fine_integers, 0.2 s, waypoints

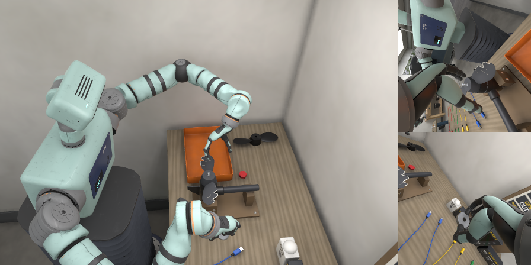R 520 -185 313, 0 0 -100, 90 43 0, 16, tips 14 20 91, 15 58 92, 6 38 53. L 481 165 254, 19 -35 -92, 89 46 1, 72, tips 13 3 105, 18 -81 106, 4 -82 105. Base. Camera 506 -591 1139, -9 69 -72, 99 13 0
51969,-18458,31315,16720,26597,22,1603,1377,1955,9072,1458,5830,9165,561,3806,5256,48069,16522,25362,14435,23660,-2866,7244,1268,349,10474,1781,-8143,10560,375,-8167,10536,0,0,0

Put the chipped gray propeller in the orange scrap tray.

51961,-18437,31324,16721,26578,10,53,1464,3086,8716,1616,4708,8704,559,3757,5325,45885,14551,25825,16058,22318,-3674,7241,1275,340,10477,1779,-8161,10556,379,-8164,10564,2,-8,-4
